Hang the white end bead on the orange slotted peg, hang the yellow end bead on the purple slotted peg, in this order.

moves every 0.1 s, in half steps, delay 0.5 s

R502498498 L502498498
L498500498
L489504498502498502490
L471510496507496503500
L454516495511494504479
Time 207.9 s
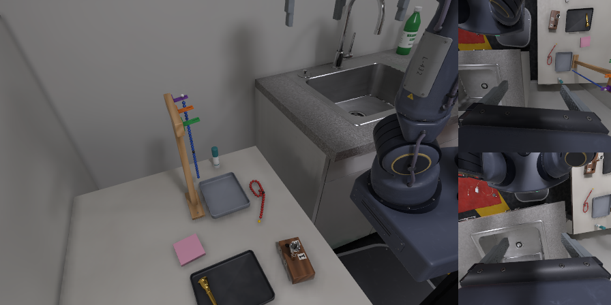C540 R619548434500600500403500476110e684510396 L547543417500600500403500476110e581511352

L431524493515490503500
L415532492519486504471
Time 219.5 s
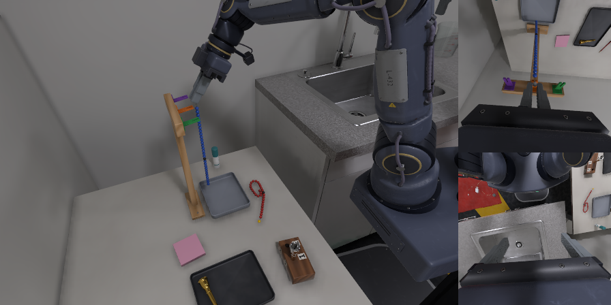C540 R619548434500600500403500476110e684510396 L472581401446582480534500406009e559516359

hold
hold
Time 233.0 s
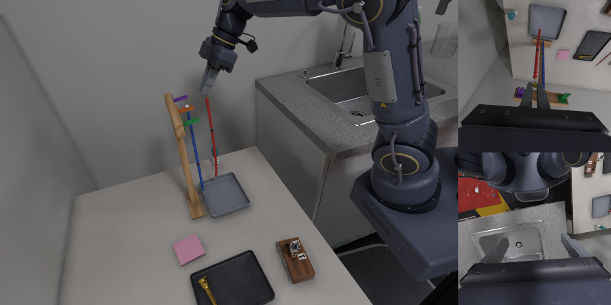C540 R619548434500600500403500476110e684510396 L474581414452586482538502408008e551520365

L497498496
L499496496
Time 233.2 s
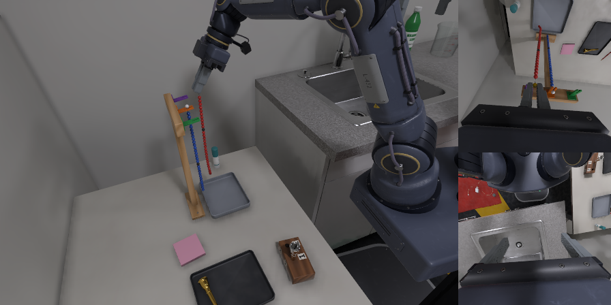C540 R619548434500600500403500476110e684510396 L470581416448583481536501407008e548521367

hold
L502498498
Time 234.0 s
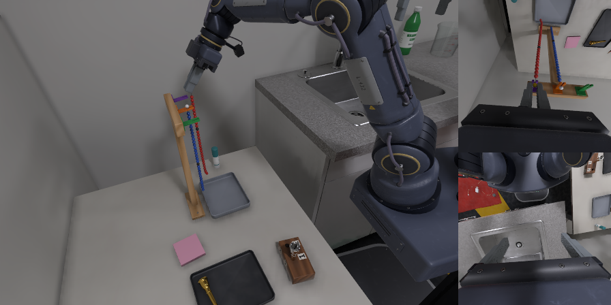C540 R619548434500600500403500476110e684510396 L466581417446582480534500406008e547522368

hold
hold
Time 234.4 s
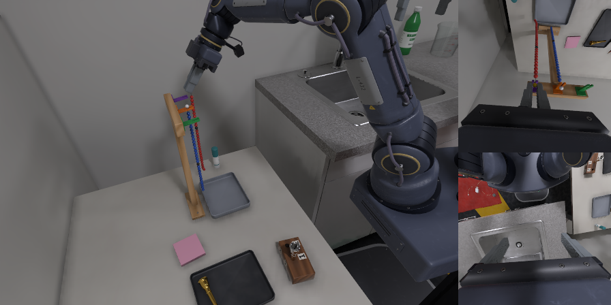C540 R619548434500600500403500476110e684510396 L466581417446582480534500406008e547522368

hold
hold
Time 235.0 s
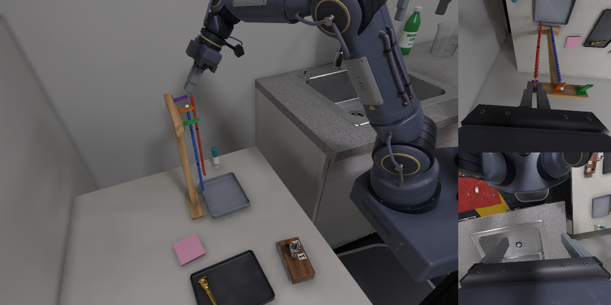C540 R619548434500600500403500476110e684510396 L466581417446582480534500406008e547522368

hold
hold
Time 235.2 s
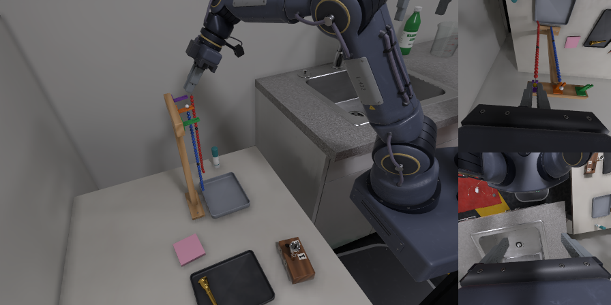C540 R619548434500600500403500476110e684510396 L466581417446582480534500406008e547522368

hold
hold
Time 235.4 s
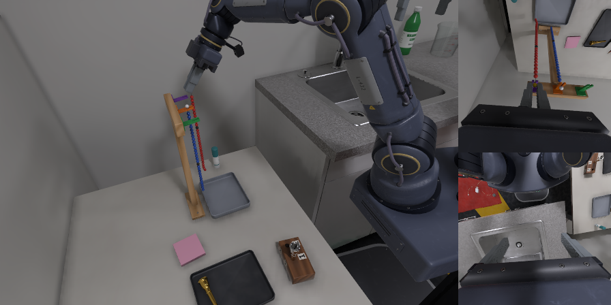C540 R619548434500600500403500476110e684510396 L466581417446582480534500406008e547522368

hold
hold
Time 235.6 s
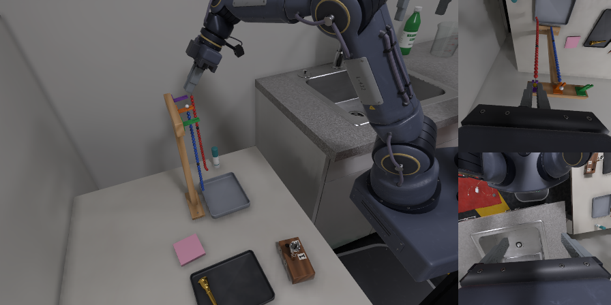C540 R619548434500600500403500476110e684510396 L466581417446582480534500406008e547522368

hold
hold
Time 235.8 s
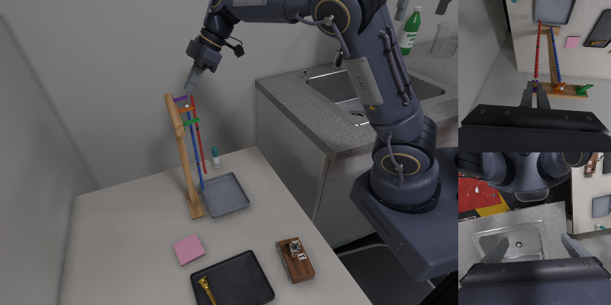C540 R619548434500600500403500476110e684510396 L466581417446582480534500406008e547522368

hold
hold
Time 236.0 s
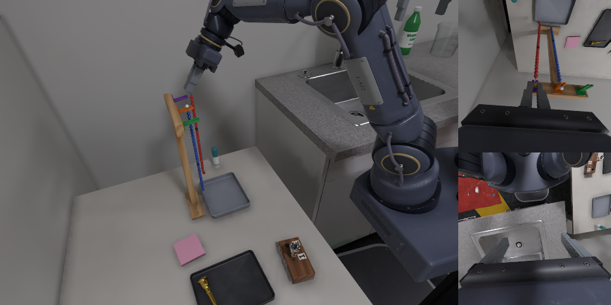C540 R619548434500600500403500476110e684510396 L466581417446582480534500406008e547522368

hold
hold
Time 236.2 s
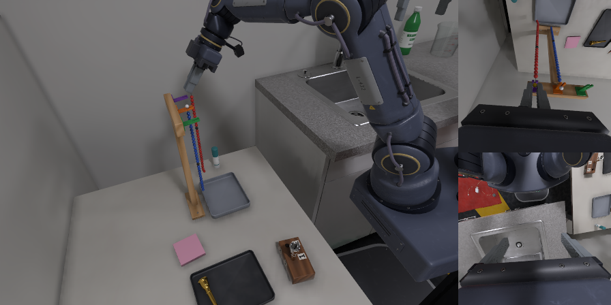C540 R619548434500600500403500476110e684510396 L466581417446582480534500406008e547522368

hold
hold
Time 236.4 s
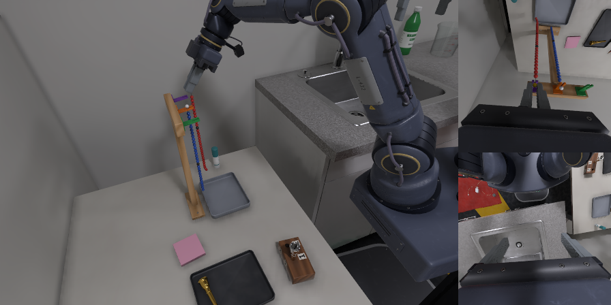C540 R619548434500600500403500476110e684510396 L466581417446582480534500406008e547522368

hold
hold
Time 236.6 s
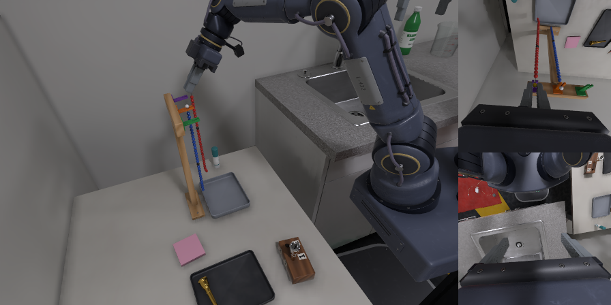C540 R619548434500600500403500476110e684510396 L466581417446582480534500406008e547522368

hold
hold
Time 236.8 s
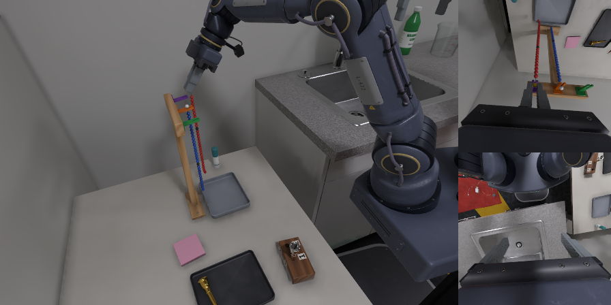C540 R619548434500600500403500476110e684510396 L466581417446582480534500406008e547522368

L502500500
L500502500
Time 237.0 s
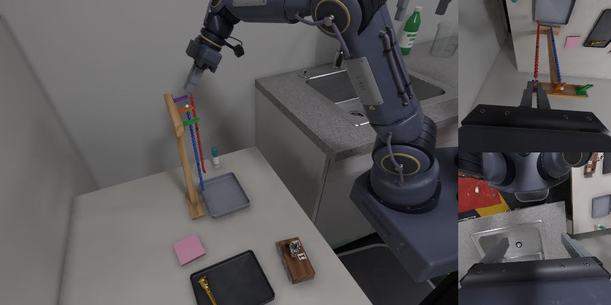C540 R619548434500600500403500476110e684510396 L466581417446582480534500406008e547522368

L498504498
L493504495
L488504492
L486502492
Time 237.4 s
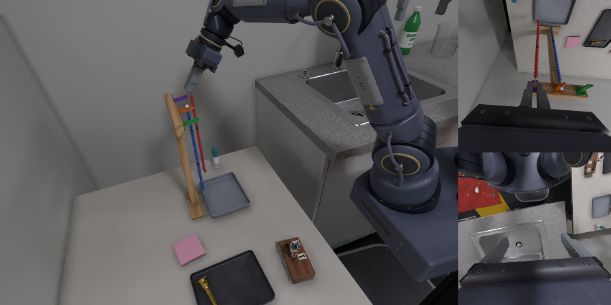C540 R619548434500600500403500476110e684510396 L466581417446582480534500406008e547522368

L484500491
L486500492
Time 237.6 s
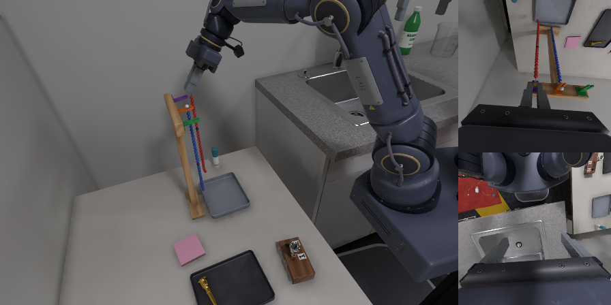C540 R619548434500600500403500476110e684510396 L466581417446582480534500406008e546523368

L491500494
L493500495
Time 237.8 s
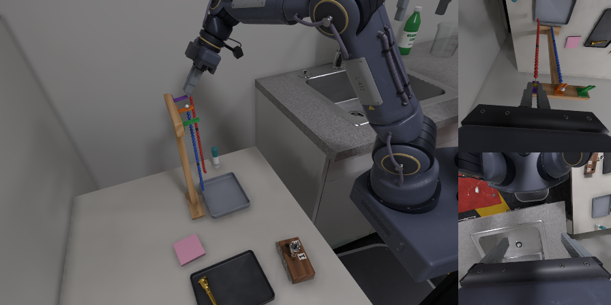C540 R619548434500600500403500476110e684510396 L465582417446582480534500406008e546523368

L497500496
L502502498
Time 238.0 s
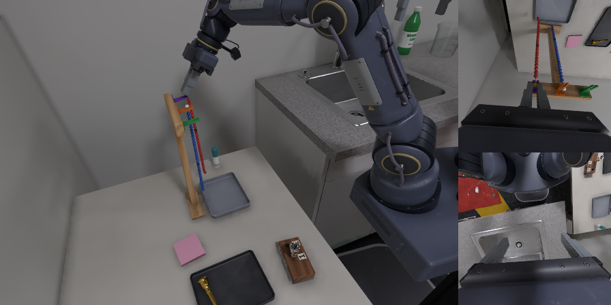C540 R619548434500600500403500476110e684510396 L463582416446582480534500406008e545523369

hold
hold
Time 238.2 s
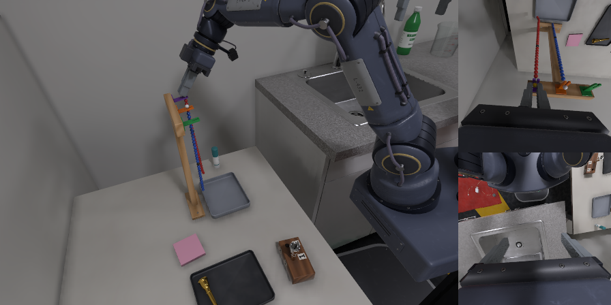C540 R619548434500600500403500476110e684510396 L461583415446582480534500406008e544524369

hold
hold
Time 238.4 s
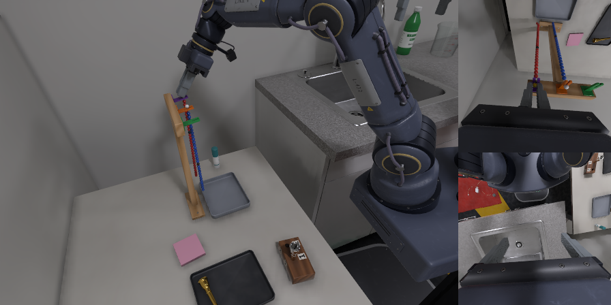C540 R619548434500600500403500476110e684510396 L460583415446582480534500406008e544524369

hold
hold
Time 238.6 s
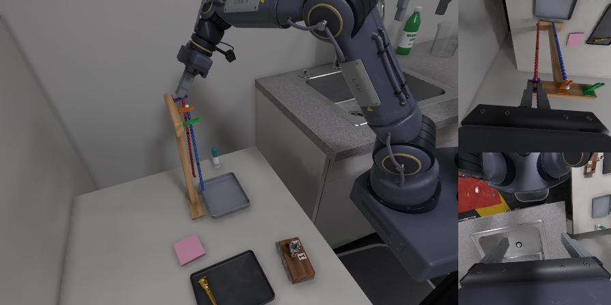C540 R619548434500600500403500476110e684510396 L460583415446582480534500406008e544524369

L502498498500500500512
hold
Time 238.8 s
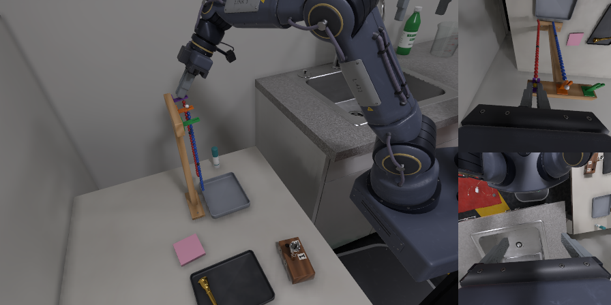C540 R619548434500600500403500476110e684510396 L460583415446582480534500406008e544524369

hold
hold
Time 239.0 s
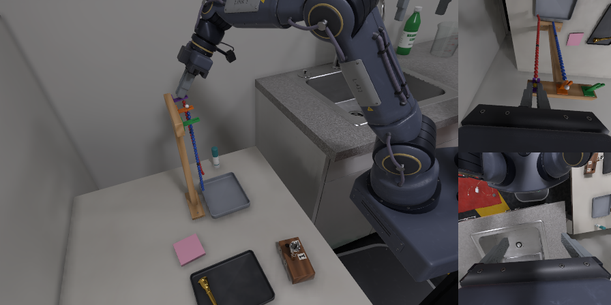C540 R619548434500600500403500476110e684510396 L460583415446582480534500406008e544524369

hold
L504498499
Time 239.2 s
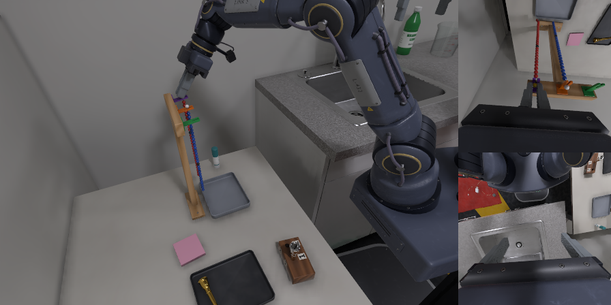C540 R619548434500600500403500476110e684510396 L460583415446582480534500406008e544524369

hold
L506494501
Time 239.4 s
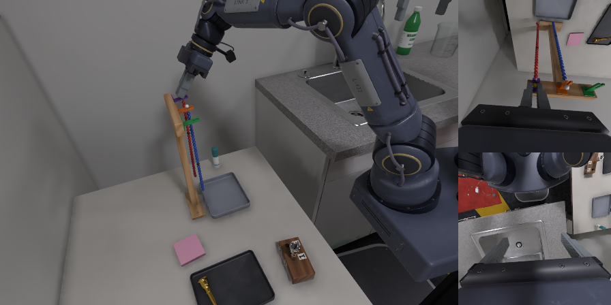C540 R619548434500600500403500476110e684510396 L460583415446582480534500406008e544524369

L513490502
L525480505
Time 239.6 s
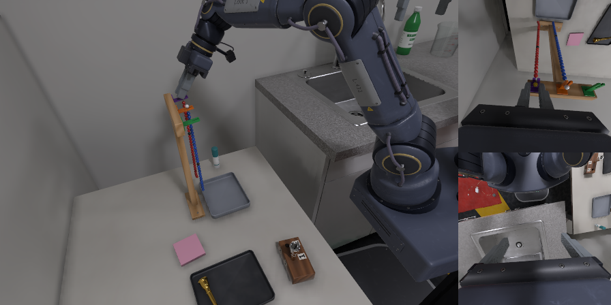C540 R619548434500600500403500476110e684510396 L460583415446582480534500406020e544524369

L539470511
L552460516
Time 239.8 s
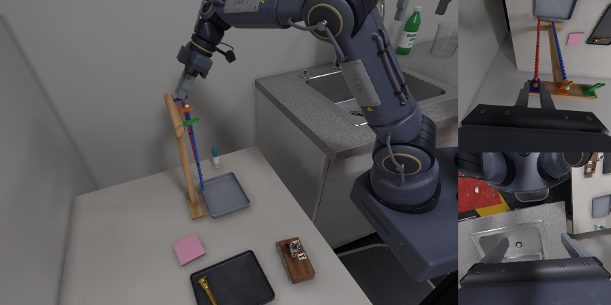C540 R619548434500600500403500476110e684510396 L460583415446582480534500406020e544524369

L563452522
L565452522
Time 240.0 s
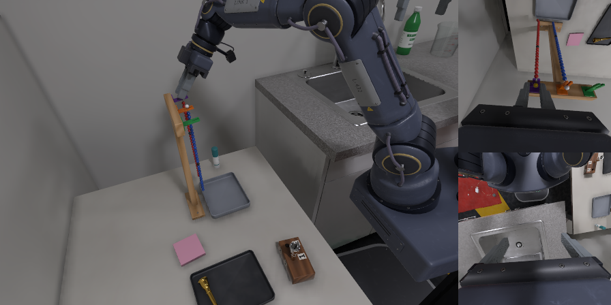C540 R619548434500600500403500476110e684510396 L461583415446582480534500406020e544524369

L559456519
L541468512
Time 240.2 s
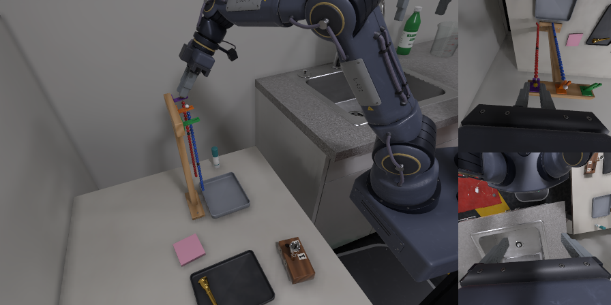C540 R619548434500600500403500476110e684510396 L463581416446582480534500406020e546523368

L528478507
L515488503
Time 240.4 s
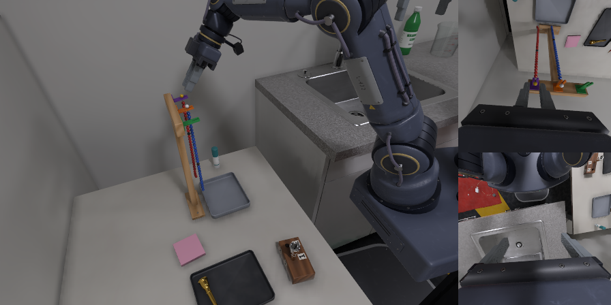C540 R619548434500600500403500476110e684510396 L469577418446582480534500406020e549521367

hold
hold
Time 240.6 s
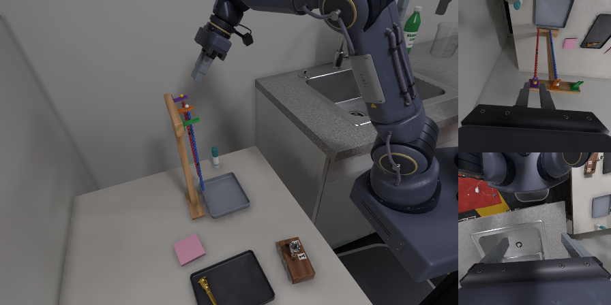C540 R619548434500600500403500476110e684510396 L475572421446582480534500406020e551520367

L504498497
hold
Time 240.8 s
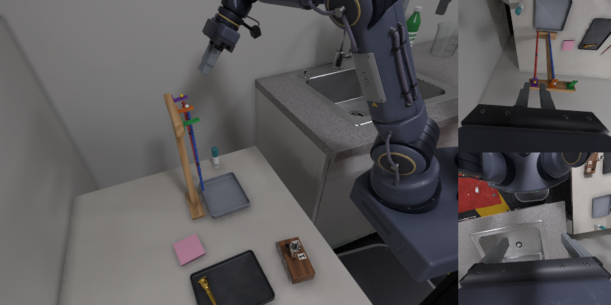C540 R619548434500600500403500476110e684510396 L479569422446582480534500406020e552519366

hold
hold
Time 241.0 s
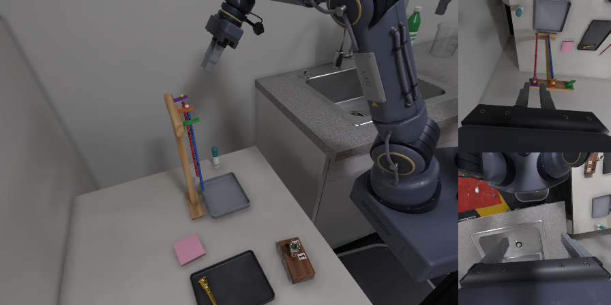C540 R619548434500600500403500476110e684510396 L480568422446582480534500406020e552519367

hold
hold
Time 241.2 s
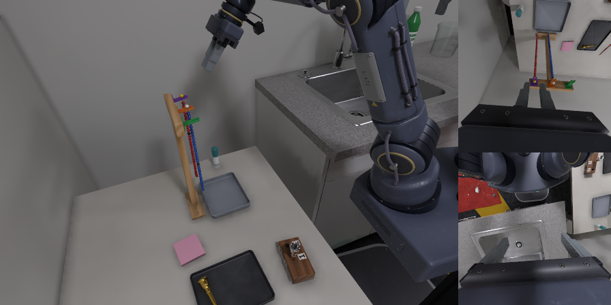C540 R619548434500600500403500476110e684510396 L480568422446582480534500406020e552519367

hold
hold
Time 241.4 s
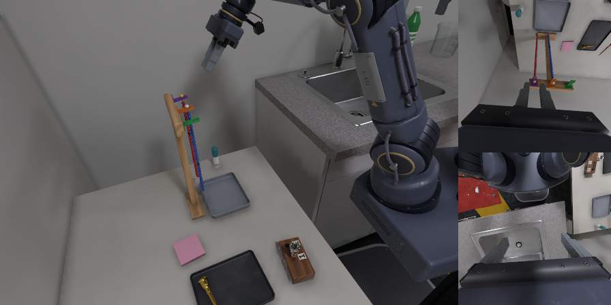C540 R619548434500600500403500476110e684510396 L480568422446582480534500406020e552519366

hold
hold
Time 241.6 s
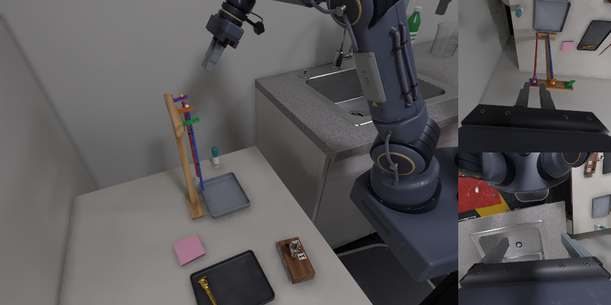C540 R619548434500600500403500476110e684510396 L480568422446582480534500406020e552519366

hold
hold
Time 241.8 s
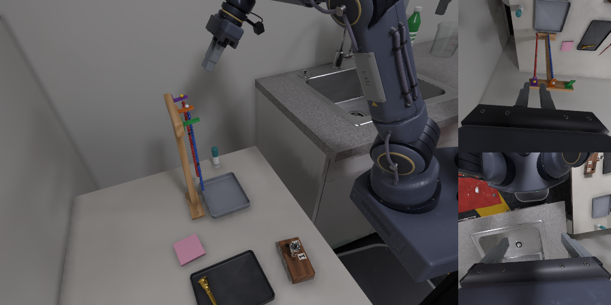C540 R619548434500600500403500476110e684510396 L480568422446582480534500406020e552519366

hold
hold
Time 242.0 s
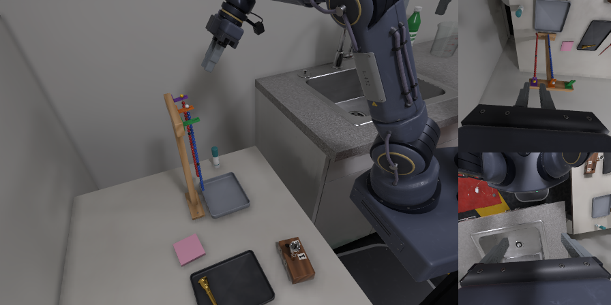C540 R619548434500600500403500476110e684510396 L480568422446582480534500406020e552519366

done
